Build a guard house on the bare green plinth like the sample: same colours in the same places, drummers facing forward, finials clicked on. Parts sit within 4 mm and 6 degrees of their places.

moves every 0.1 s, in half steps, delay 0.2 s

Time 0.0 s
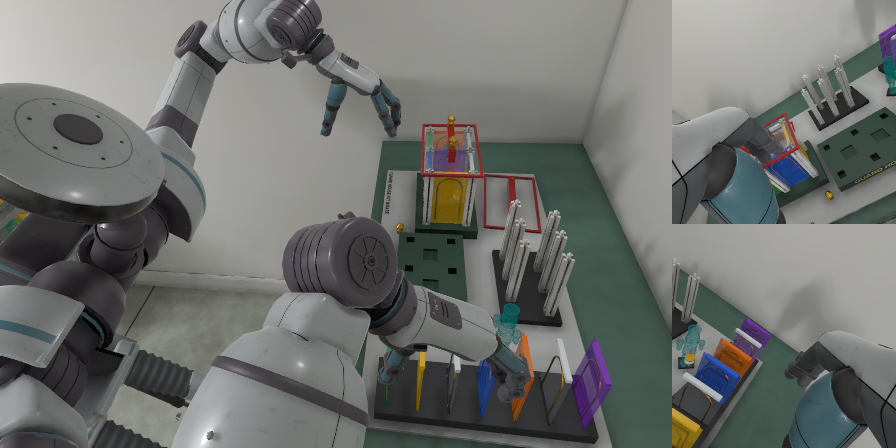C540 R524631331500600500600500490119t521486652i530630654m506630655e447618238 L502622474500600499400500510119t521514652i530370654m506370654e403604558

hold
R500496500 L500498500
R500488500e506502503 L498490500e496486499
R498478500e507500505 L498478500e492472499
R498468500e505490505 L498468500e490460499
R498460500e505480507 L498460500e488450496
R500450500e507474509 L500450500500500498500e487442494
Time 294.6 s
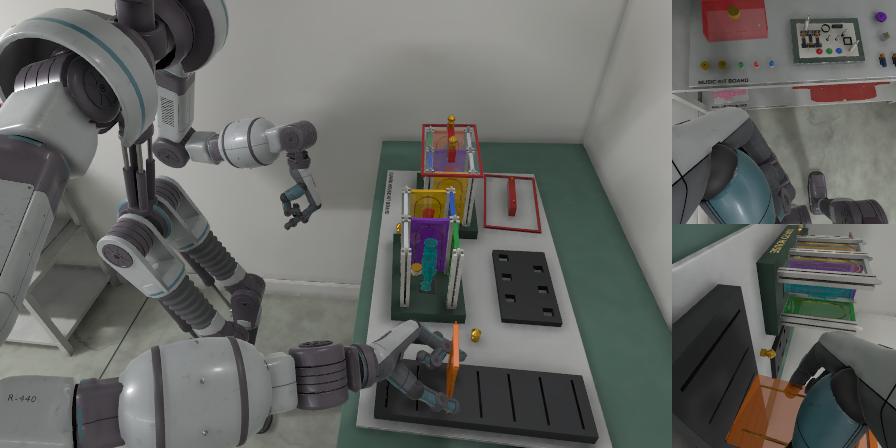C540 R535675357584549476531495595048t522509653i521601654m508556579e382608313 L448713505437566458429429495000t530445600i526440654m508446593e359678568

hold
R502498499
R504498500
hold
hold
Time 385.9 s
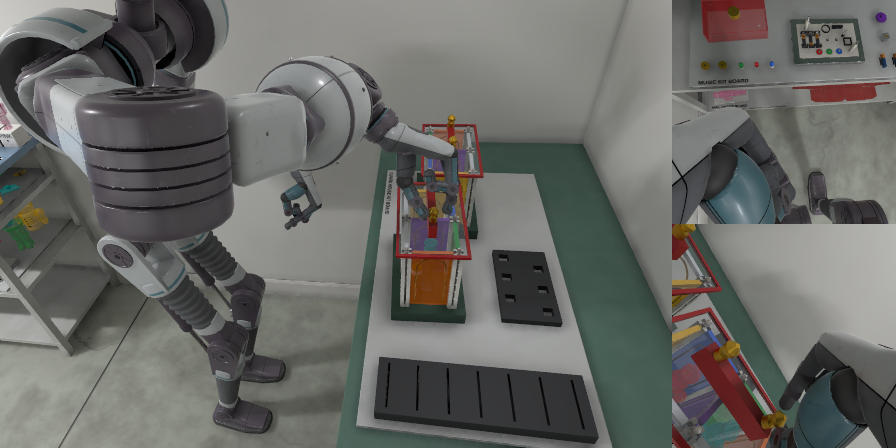C540 R534632417512591460599490508013t520536652i523582655m509556583e458549335 L449713505437565458430429495000t530445600i526440654m508446593e359678568

R501490491532496500500m500500503
R502494493532496500500m500500503
R502494495532496500500e444522466
R500494494532496499500
R500496496521498498500
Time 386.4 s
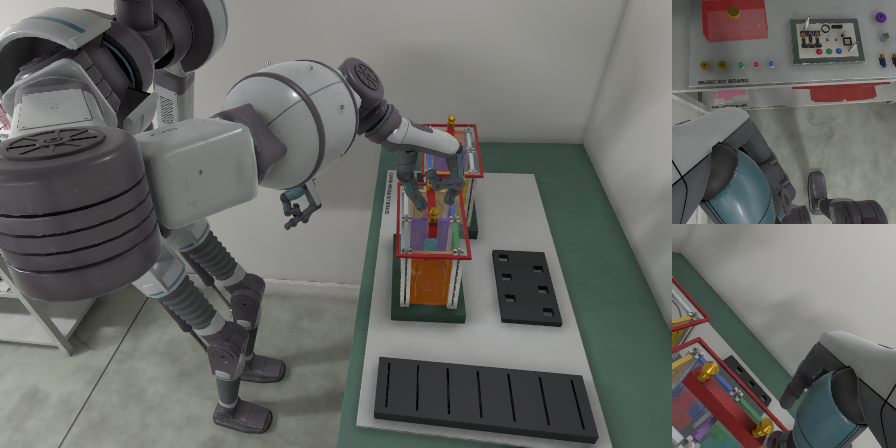C540 R535627416513598486599488508015t521533653i523583655m509554592e442553324 L448713505437566458429429495000t530445600i526440654m508446593e359678568

hold
hold
hold
hold
R499500498
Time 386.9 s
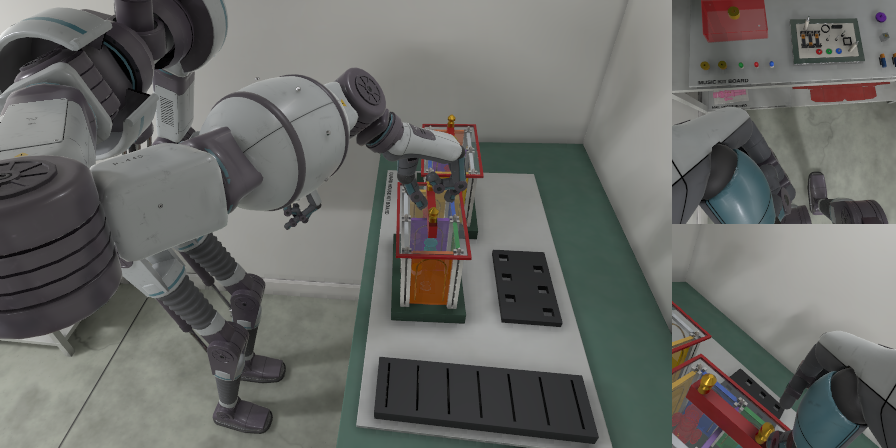C540 R535627416514599501599486508015t521533653i523583655m509554592e435556320 L448713505437566458429429495000t530445600i526440654m508446593e359678568

R497500497
R497500497
hold
hold
hold
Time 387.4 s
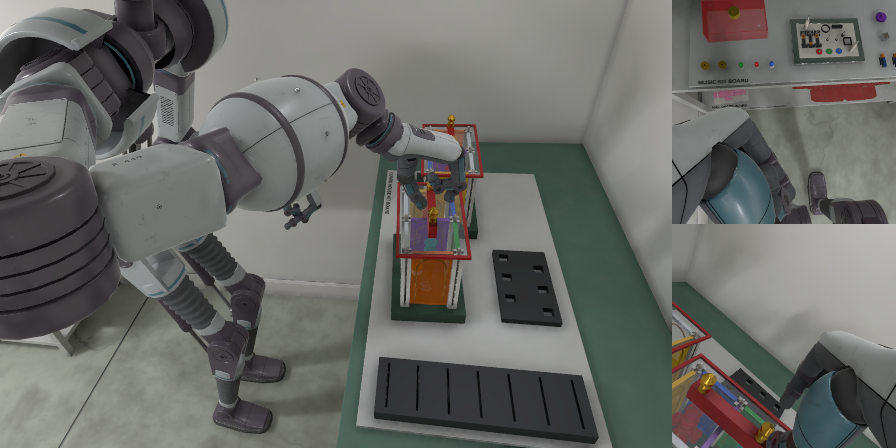C540 R534627416514599501599486508015t521533653i523583655m509554593e434556319 L448713505437566458429429495000t530445600i526440654m508446593e359678568

Rt506502501i500505501m500500502
Rt535518497i499527500m499503521
Rt558541482i504561490m496533554
Rt556561462i509576473m494596552
Rt525569448i511562467m499629507
Rt490558455i511533475
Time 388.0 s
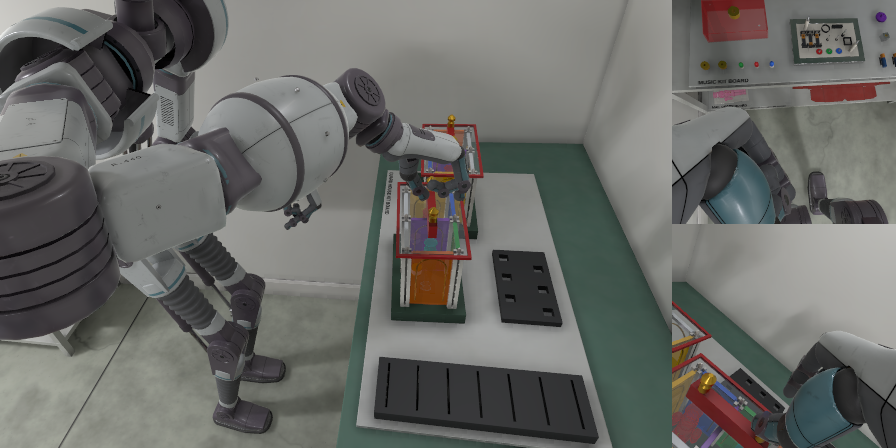C540 R534627416514599501599486508016t557550650i523614654m507559621e434556319 L448713505437566458429429495000t530445600i526440654m508446593e359678568

Rt488531474i507512488
Rt494509492i502499501m501506494
Rt501490508i493472523m499476517
Rt493473517i488432537m499411523
Rt478458515i490402527m501378481
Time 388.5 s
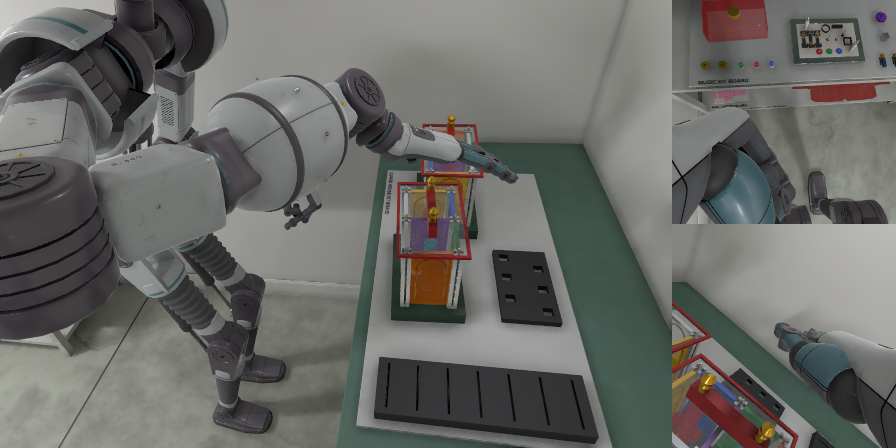C540 R534627416514599501599486508036t578625592i537675622m506687629e434556319 L448713505437566458429429495000t530445600i526440654m508446593e359678568

Rt462449501i497419509m503404446
Rt464457491i501456498m502459446
Rt477472493
Rt487487497m501499492
Rt496498496i500495499
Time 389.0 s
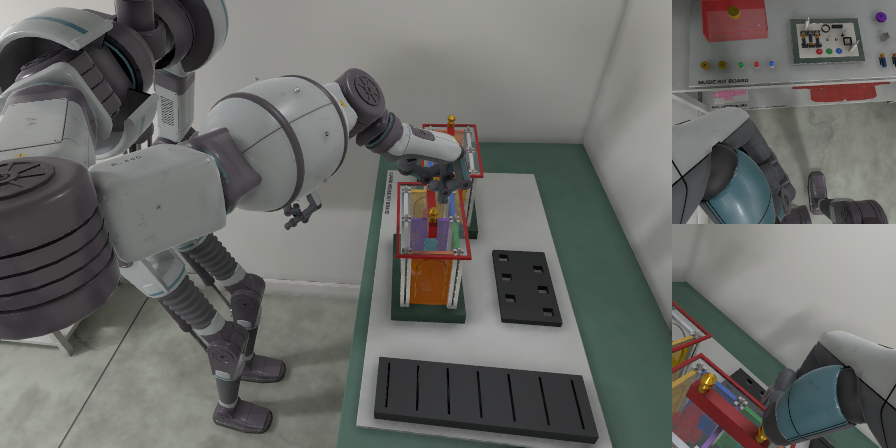C540 R534627416514599501599486508000t543568606i525568656m508555601e434556319 L448713505437566458429429495000t530445600i526440654m508446593e359678568

R500506500t498499498i500495499
R499512498t498500498
R497514499t498500498i501497499
Ri500498499
Rt500501498
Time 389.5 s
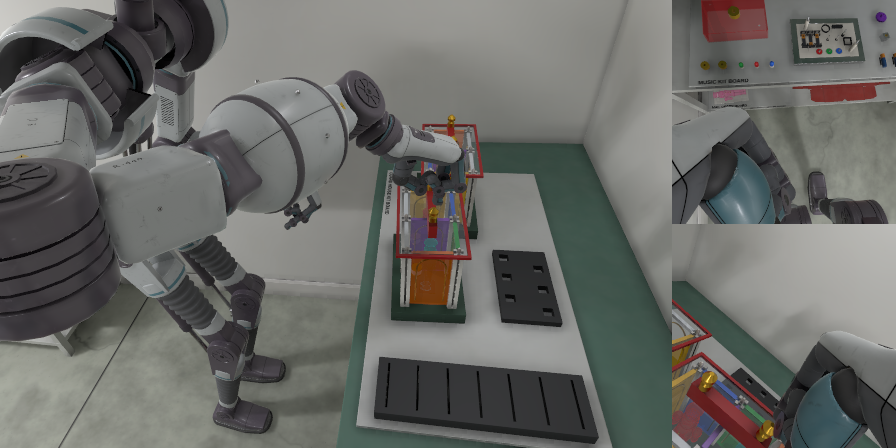C540 R534628416514599501599486508000t531554602i525562654m509554593e434557319 L448713505437566458429429495000t530445600i526440654m508446593e359678568

hold
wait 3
R503500501
hold
hold
hold
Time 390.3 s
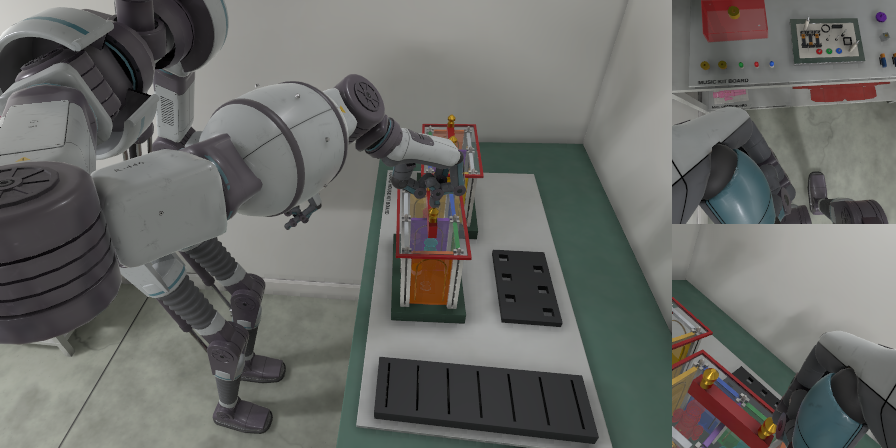C540 R534629416514599501599486508000t530554600i526559653m509554593e434557319 L448713505437566458429429495000t530445600i526440654m508446593e359678568

R498504501
R497510499
R499514498
R499514498
R499518498i500502501
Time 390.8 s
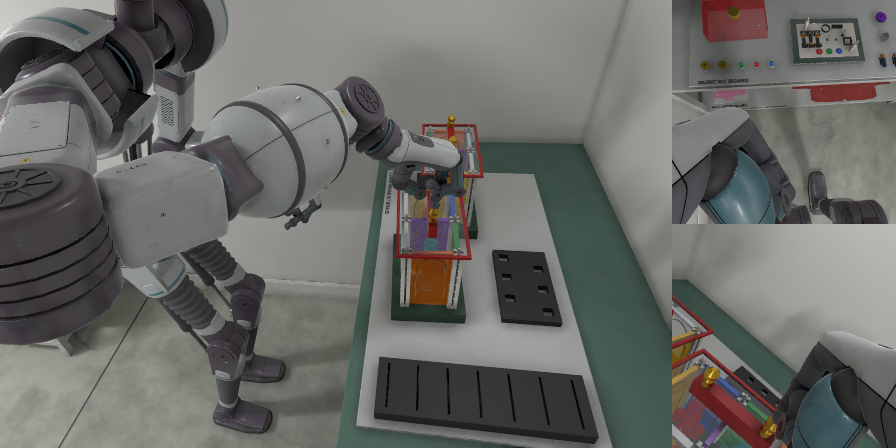C540 R534630416514599501599486508000t530554600i526559653m509554593e435558319 L448713505437566458429429495000t530445600i526440654m508446593e359678568

R499520498
R499522498
R499522498
R499524498
hold
hold
